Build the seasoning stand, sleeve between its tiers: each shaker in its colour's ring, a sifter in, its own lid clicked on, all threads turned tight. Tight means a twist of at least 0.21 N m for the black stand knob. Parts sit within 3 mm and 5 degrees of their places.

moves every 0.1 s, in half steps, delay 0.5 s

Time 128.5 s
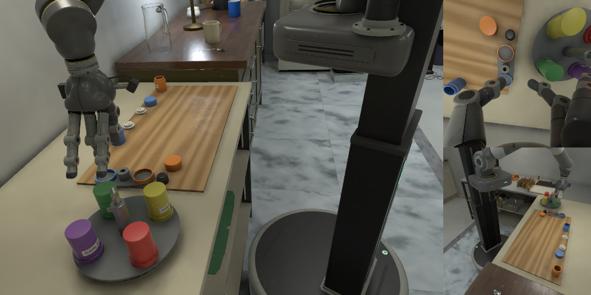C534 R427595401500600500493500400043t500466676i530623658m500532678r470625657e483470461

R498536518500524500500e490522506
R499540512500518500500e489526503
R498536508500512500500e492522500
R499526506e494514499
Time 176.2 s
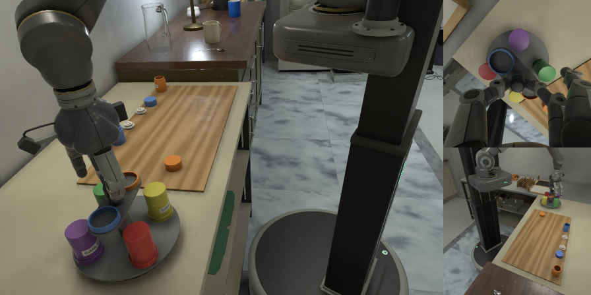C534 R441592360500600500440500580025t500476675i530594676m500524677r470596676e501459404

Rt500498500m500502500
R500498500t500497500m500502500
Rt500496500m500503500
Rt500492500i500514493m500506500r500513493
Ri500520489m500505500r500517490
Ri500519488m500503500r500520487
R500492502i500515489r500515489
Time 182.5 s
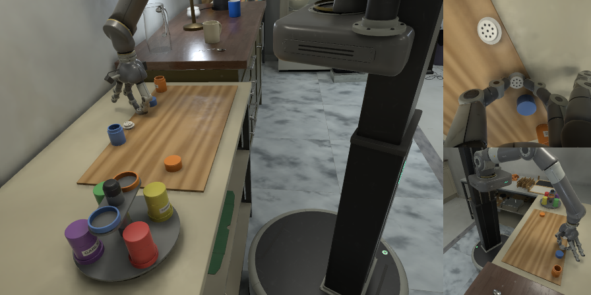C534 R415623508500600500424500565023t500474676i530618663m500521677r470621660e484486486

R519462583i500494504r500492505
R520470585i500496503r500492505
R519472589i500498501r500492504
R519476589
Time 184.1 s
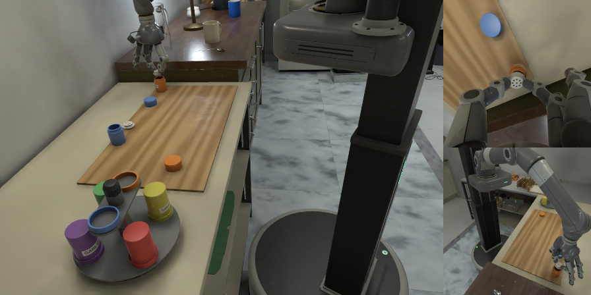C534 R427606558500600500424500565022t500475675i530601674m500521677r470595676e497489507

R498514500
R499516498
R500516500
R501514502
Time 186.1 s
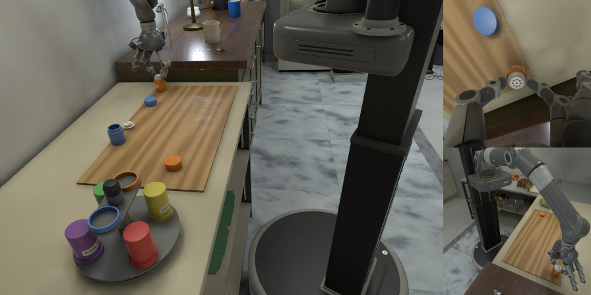C534 R426609558500600501424499565040t500467676i530621660m500531678r470619662e496490507

R524502393
R525506391
R525506391
R527506391
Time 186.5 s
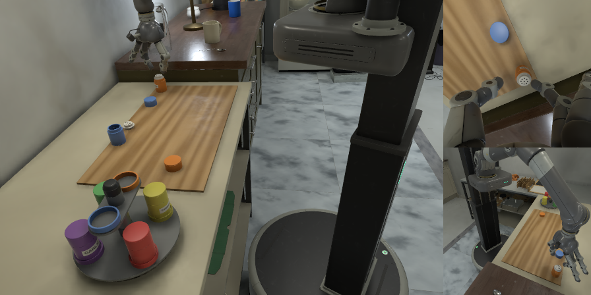C534 R428601549499600501424499565058t500459676i530625657m500540678r470624657e498478503

R524506393
R524506393
R525506391
R525506391
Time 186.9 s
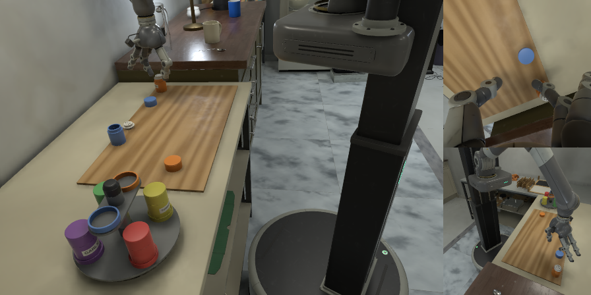C534 R434601522499600501424499565060t500457676i530625657m500541678r470625657e499462491

R527506391498498500500
R526506393
R524506393
R525506391
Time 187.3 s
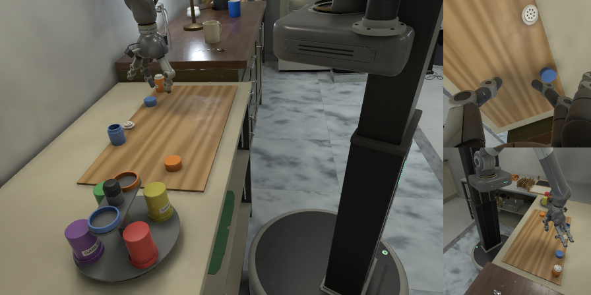C534 R439602498499600501424499565060t500457676i530625657m500541678r470625657e499455479

R525506391
R525506391
R527506391
R526508393
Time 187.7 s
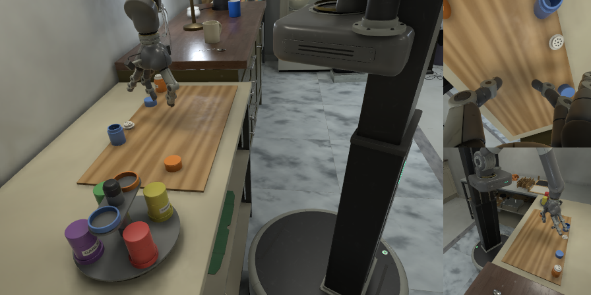C534 R445604474499600501424499565060t500457676i530625657m500541678r470625657e498450466

R524512393
R522520402498500500500
R518528420
R514532444
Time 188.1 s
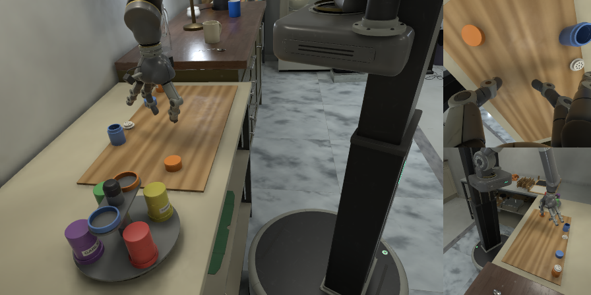C534 R450605450500600501424499565060t500457676i530625657m500541678r470625657e497448450

R509528465
R504518483
R501506494
hold
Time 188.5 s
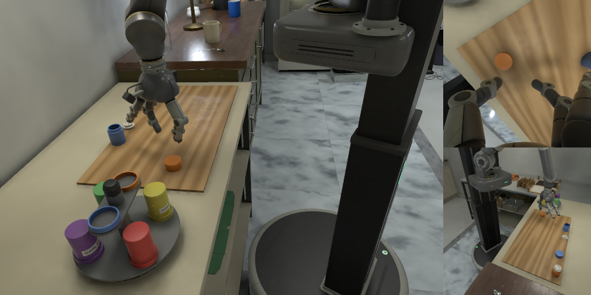C534 R455609428500600500424500565060t500457676i530625657m500541678r470625657e496450436

hold
R500504500
R500520500
R500534500
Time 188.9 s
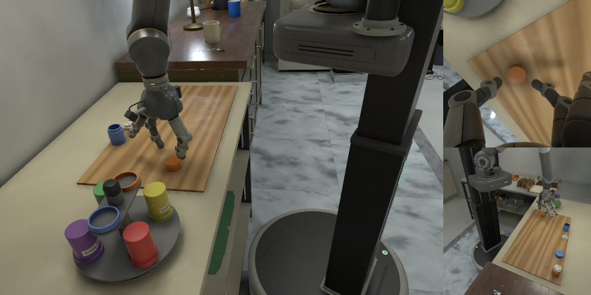C534 R457614421500600500424500565060t500457676i530625657m500541678r470625657e494453432

R500538502
R500534502500500500500t500504500m500496500
R500526500t500512500m500488500
R500520500t500508500m500493500
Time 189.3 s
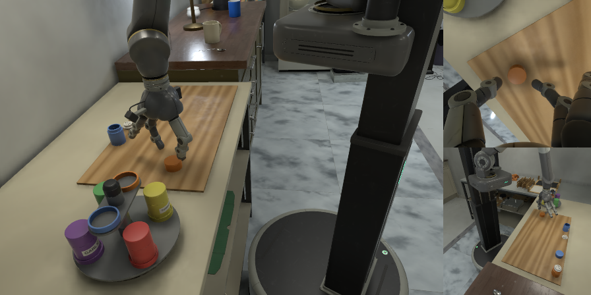C534 R457614421500600500424500565060t500457676i530625657m500541678r470625657e494454432

R500510500t500507498i500499501m500490498r500499501
Rt500516496i500496504m500476493r500495504
Rt500525491i500492507m500462485r500492507
Rt500527491i500491507m500461484r500492506
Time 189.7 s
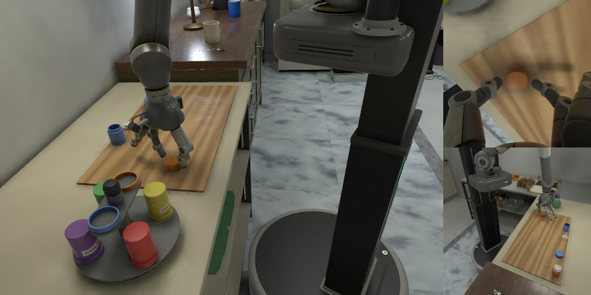C534 R457622421500600500424500565059t500458676i530625657m500540678r470625657e489460431

Rt500528491i500492506m500461484r500492506
Rt500526492i500492506m500462485r500492506
Rt500525492i500492505m500464486r500492505
R500490502t500524492i500492505r500492505
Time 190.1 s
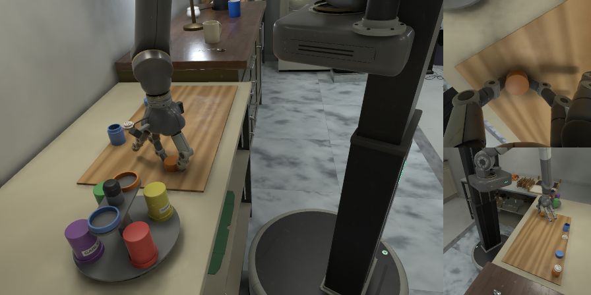C534 R457624421500600500424500565042t500466675i530622659m500531677r470621660e488462430

R498478508t500523493m500465487r500493504
R497466520i500494503r500492504
R493458535t500522493i500494503m500466487
R487460563i500494503r500494503
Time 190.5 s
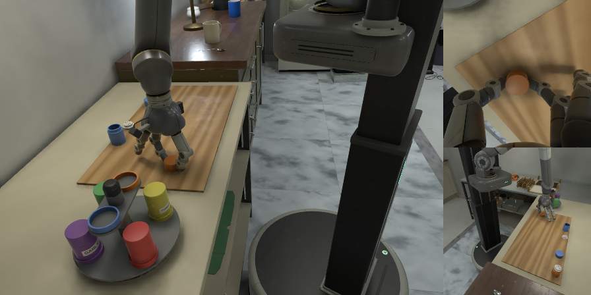C534 R457624421500600500424500565041t500467675i530613667m500531677r470613667e488462430

R481466586i500495503r500494503
R478476598
R477484601
R477486601e505500580
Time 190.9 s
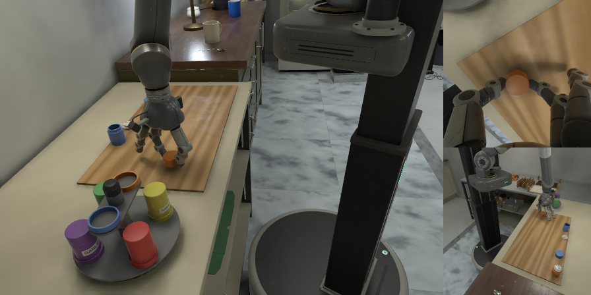C534 R456619424500600500424500565041t500467675i530603673m500531677r470601673e491456434

R475486601
R477486601
R477488601
R477488601
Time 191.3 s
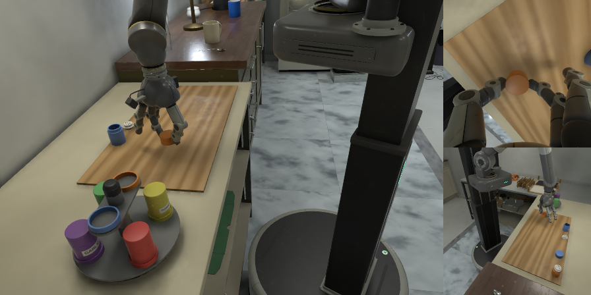C534 R453612440500600500424500565041t500467675i530598676m500531677r470596676e493453446

R477488601
R477486601
R477486599
R477488599
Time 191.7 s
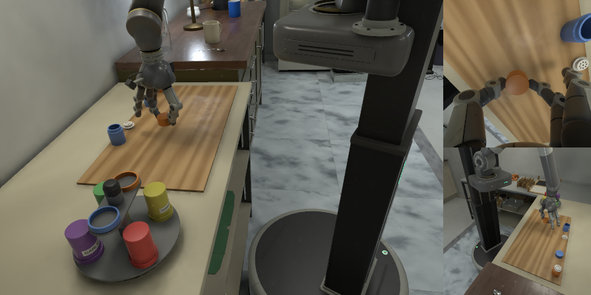C534 R448609462500600500424500565041t500467675i530597676m500531677r470595676e494453462

R477488601
R477486601
R477486601
R477488601
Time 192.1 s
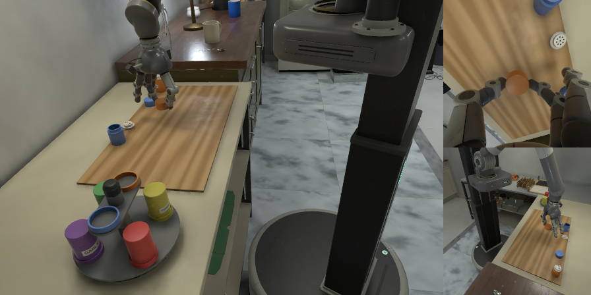C534 R443607485500600500424500565041t500467675i530597676m500531677r470595676e497455476

R477488601
R477488599
R477488599
R477490601
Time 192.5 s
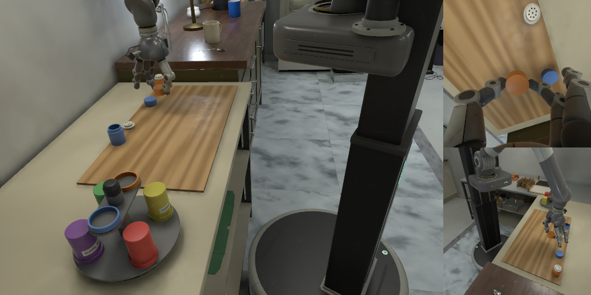C534 R438604507500600499424501565041t500467675i530597676m500531677r470595677e499460487

R477494599
R480506588
R483518570
R488522547
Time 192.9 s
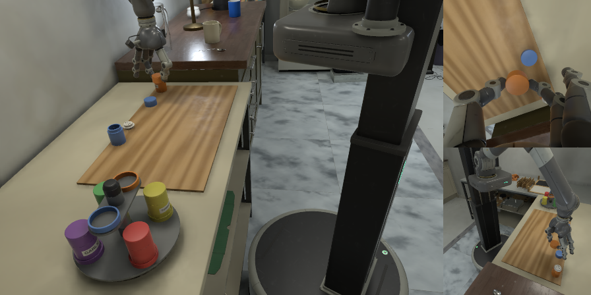C534 R433601529500600499424501565041t500467675i530597676m500531677r470595677e500467497

R493520527
R497512512
hold
hold
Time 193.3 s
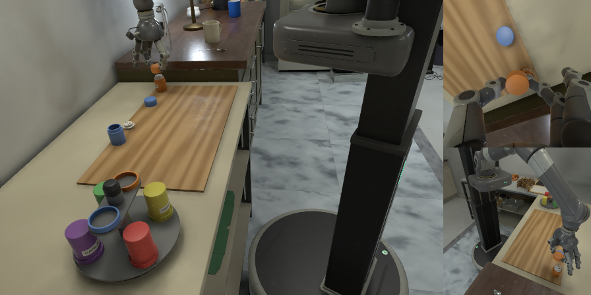C534 R428601552501600499424501565041t500467675i530597676m500531677r470595677e498484506

hold
R500512498502500500500
R500524498504500499500
R500528498
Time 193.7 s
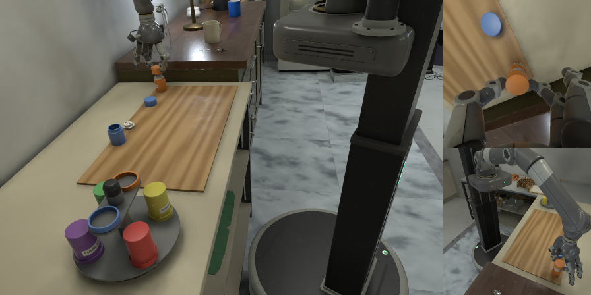C534 R426604558500600500424500565041t500467675i530597676m500531677r470595677e498489508

R500524500
R500520502
R502520500
R502526499
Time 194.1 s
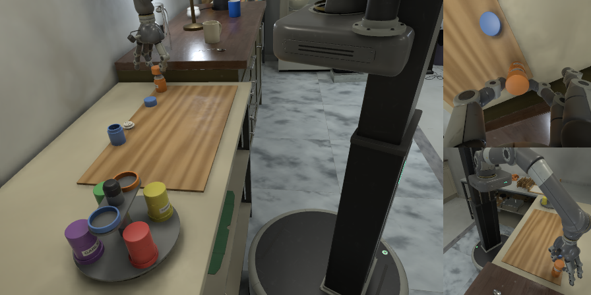C534 R427605558500600500424500565041t500467675i530597676m500531677r470595677e497489508

R502530499
R500518502t500523493i500501499m500465487
R502518499
hold
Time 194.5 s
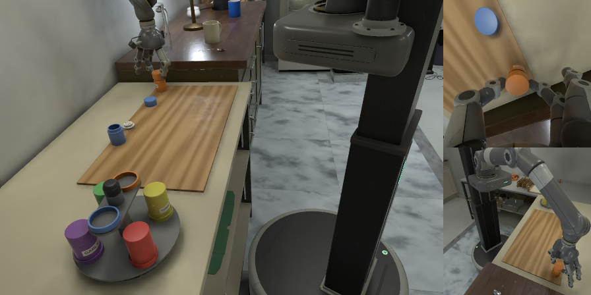C534 R426610558500600502424499565041t500467675i530597676m500531677r470595677e496492507

Ri500498501
R502508500
R502498500
R502488500
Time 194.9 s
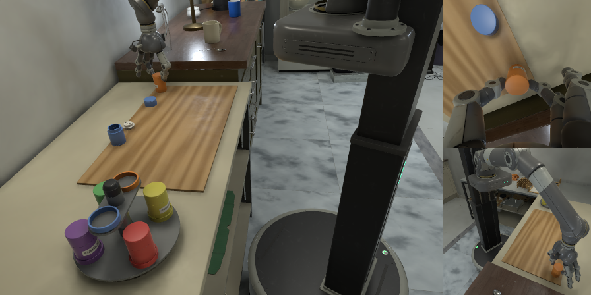C534 R426613558500600502424499565041t500467675i530597676m500531677r470595677e496494508

R502480500
R500482500
hold
hold
hold
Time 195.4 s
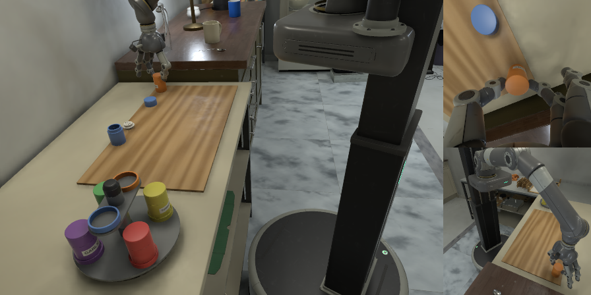C534 R426613558501600502424499565041t500467675i530595676m500531677r470595677e496494508

hold
R501490494
R501480486m500466488
R503468470
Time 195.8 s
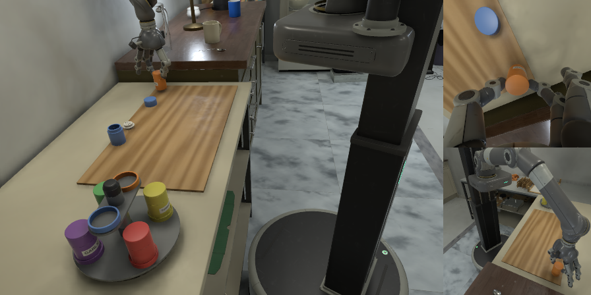C534 R426610558501600502424499565041t500467675i530595676m500531677r470595677e496491507

R506460452
R506458427
R507464405t500521493m500467487
R510470393m500467488e508430459
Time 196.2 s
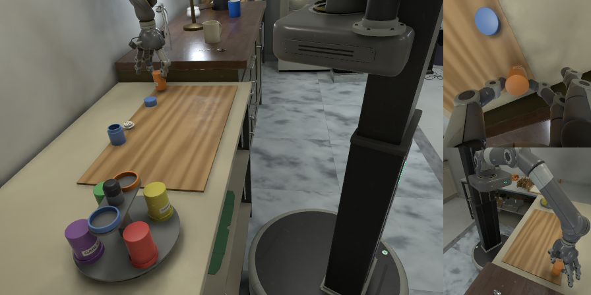C534 R427609557500600502424499565041t500467675i530595676m500531677r470595677e497489507

R510474391498500500500
R510476393
R510478393
R510478391
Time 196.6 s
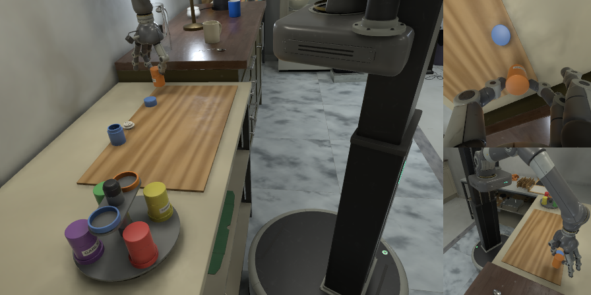C534 R427602547500600502424499565041t500467675i530595676m500531678r470595677e498478502

R510478391
R510476393
R510478393
R510478391
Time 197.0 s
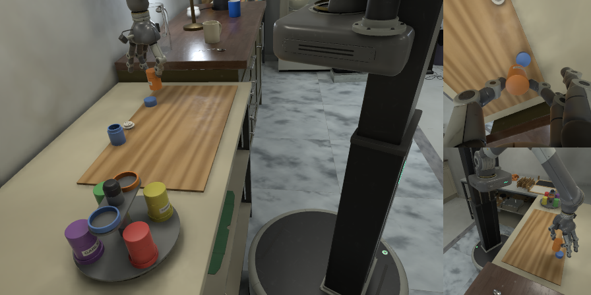C534 R430595520500600502424499565041t500467675i530595676m500531678r470595677e500460489

R508478391
R508476393
R510478393
R510478391
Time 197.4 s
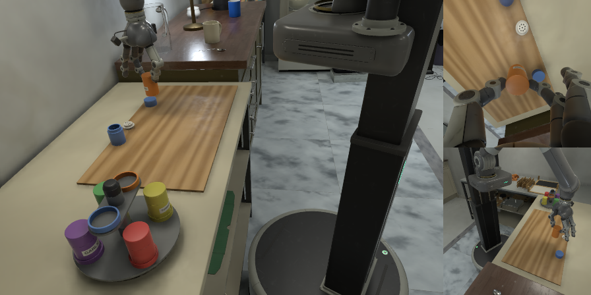C534 R431591499500600502424499565041t500467675i530595676m500531678r470595677e500453480

R510478391
R510476391498500500500
R510478391
R510478393
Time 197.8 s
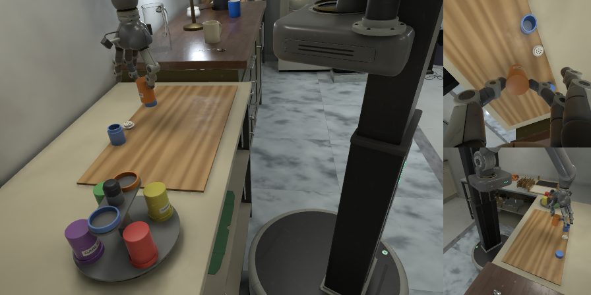C534 R433586475500600502424499565041t500467675i530595676m500531678r470595677e502446467

R510478391
R510478391
R510476393
R510476393
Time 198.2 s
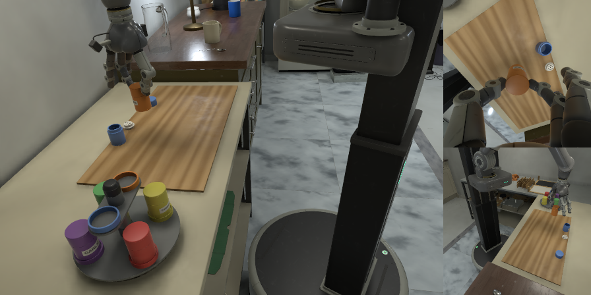C534 R435581451500600501424499565041t500467675i530595676m500531678r470595677e505441455

R510478391498500500500
R508478391
R510478393
R510480393498498500500
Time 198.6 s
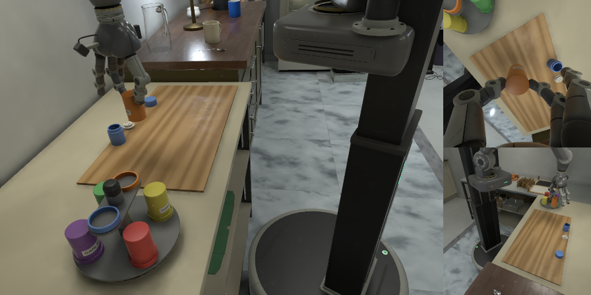C534 R437576428500600501424499565041t500467675i530595676m500531678r470595677e507439444

R509484395
R509496405
R507510421
R505518448
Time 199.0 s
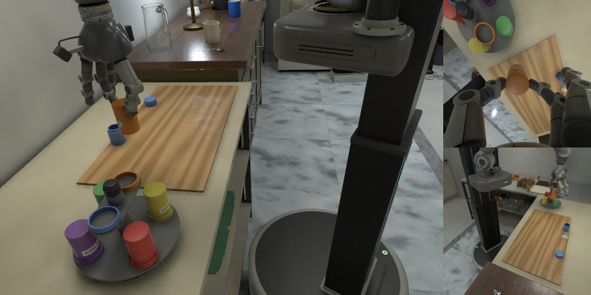C534 R439570401500600500424500565041t500467675i530595676m500531678r470595677e509439431

R504518468e488516489
R501512486
hold
hold
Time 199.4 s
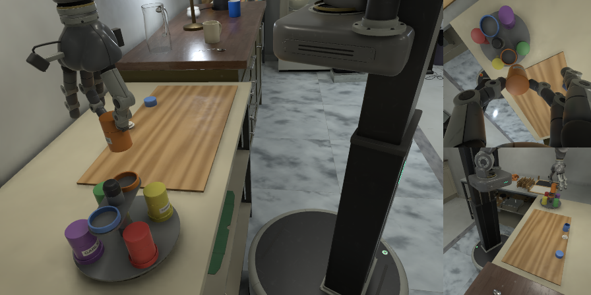C534 R442569379500600500424500565041t500467675i530595677m500531678r470595677e508442422

hold
hold
R501516502502500500500
R503532503
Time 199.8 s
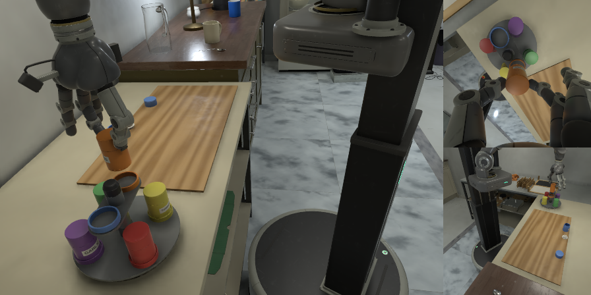C534 R442572373500600500424500565041t500467675i530595677m500531678r470595677e506444420

R501538502502500500500t500520494
R500534502
R500526500
R502518500
R500514500
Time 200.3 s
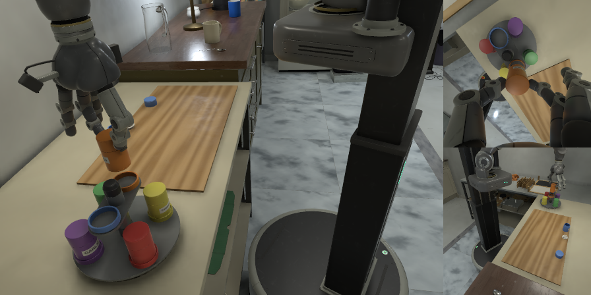C534 R442573373500600500424500565041t500467675i530595677m500531678r470595677e506445420

R502514500
R500514500
R500512500
R500508500
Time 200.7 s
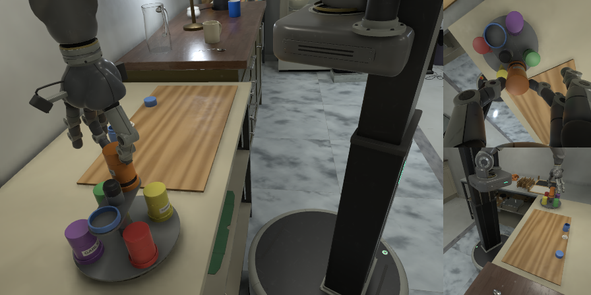C534 R442581373500600501424499565041t500467675i530595677m500531678r470595677e503448418

hold
hold
R500500500t500510497m500483495
Rt500499500m500499500
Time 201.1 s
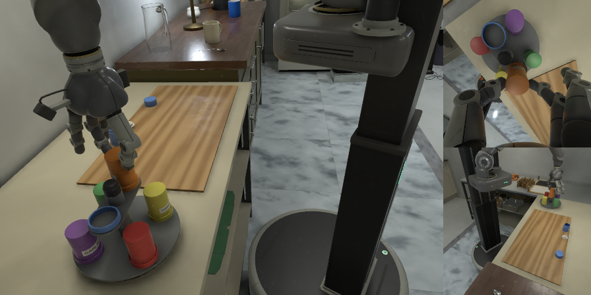C534 R442584373500600501424499565041t500467675i530595677m500531678r470595677e501450417

Rt500499500m500501500
Rt500498500m500502500
Rt500497500m500503500
Rt500494500i500508496m500506500r500509496
Rt500494500i500517491r500517491
Rt500496500i500521487r500521487
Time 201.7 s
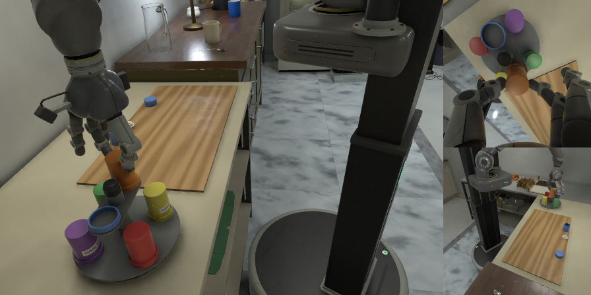C534 R442585373500600501424499565046t500465675i530595677m500534678r470595677e501450417

R500492500i500517488r500518487
R500476500i500510492r500512491
R500456502i500509492r500508493
R501436506i500505496
R494436523t500504500i500505495m500495500r500502498
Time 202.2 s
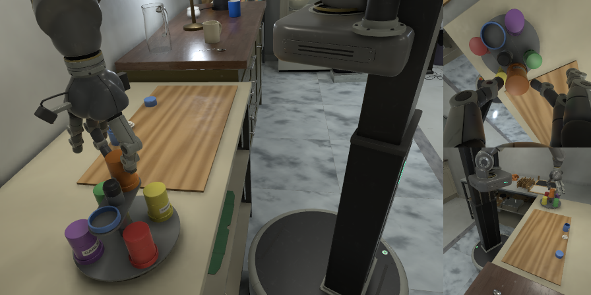C534 R442585373500600501424499565056t500459675i530612668m500539678r470610668e501450417

R483462560
R474496590t500504500
R469522601t500504500m500495500
R469534601t500504500
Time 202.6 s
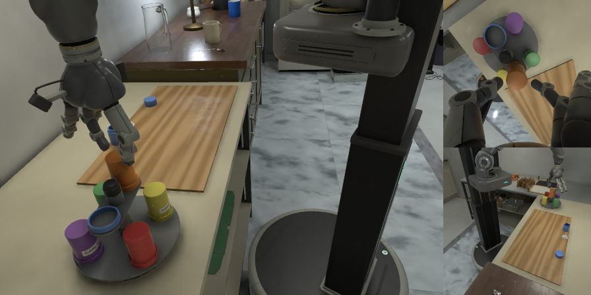C534 R442578373500600501424499565057t500459675i530620661m500539678r470622660e503448418

R469538600t500504500i500499501m500493499r500502498
R469536601t500501500i500501500m500499500r500503497
R470536604t500504500i500499501m500494499r500502498
R471536602t500501501i500501500m500502501r500505496
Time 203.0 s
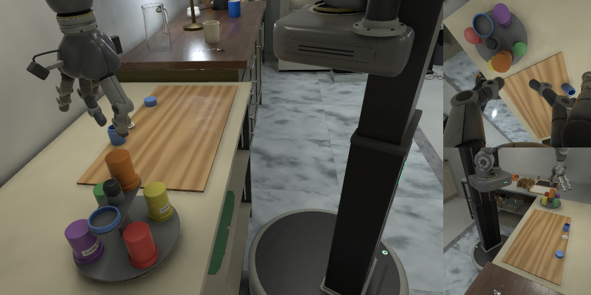C534 R437573390500600501424499565048t500463675i530624657m500534678r470622660e505443428

R469536600
R469536600r500503497
R469536601
R469536601
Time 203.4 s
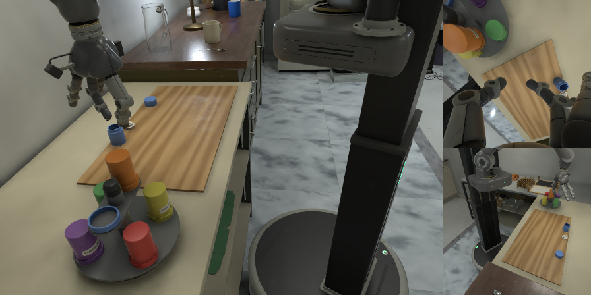C534 R430581413500600501424500564040t500466675i530625657m500529677r470621660e500446437

R471536602498502500500
R471536602
R469536601500500502500
R469536600
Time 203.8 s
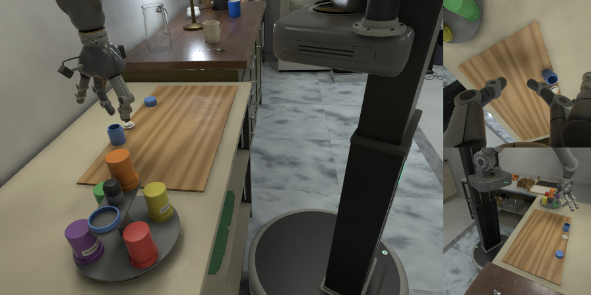C534 R424589435500600501424500564041t500467676i530625657m500531678r470625657e494452448

R471540600e481548559
R473544592
R477546577
R483544553
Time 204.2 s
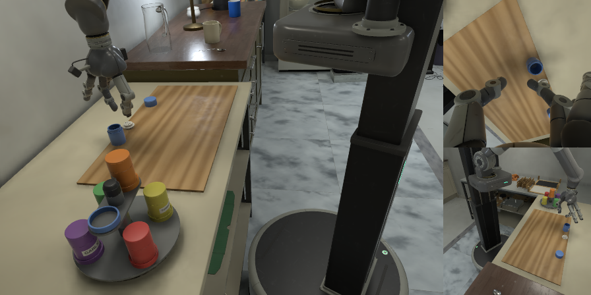C534 R417598457501600500424501565041t500467676i530625657m500531678r470625657e488461460

R490538533
R493526519
R498510508
hold
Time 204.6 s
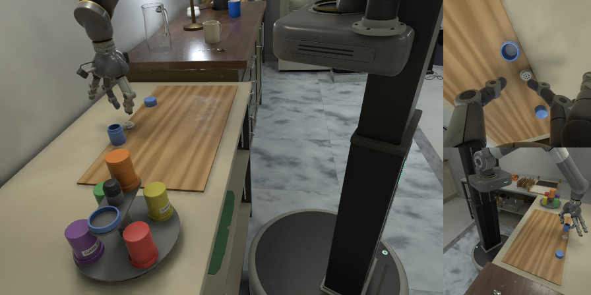C534 R412606475501600500424501565041t500467676i530625657m500531678r470625657e485469469

hold
R500500500
R500508500
R500524498
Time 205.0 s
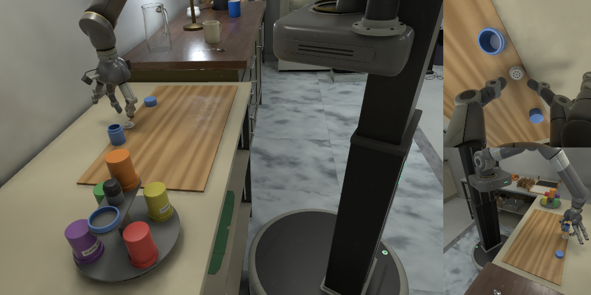C534 R410613482500600500424500565041t500467676i530625657m500531678r470625657e483478474

R499536498
R498538500
R500534500t500506500m500493500
R502526500m500489500
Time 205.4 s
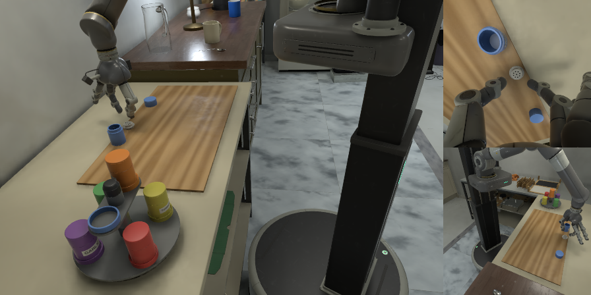C534 R410614482500600500424500565041t500467676i530625657m500531678r470625657e482478474

R502518499t500506500m500494500
Rt500506500m500495500
Rt500502499m500497499
Rt500505498i500496503m500492497r500497503
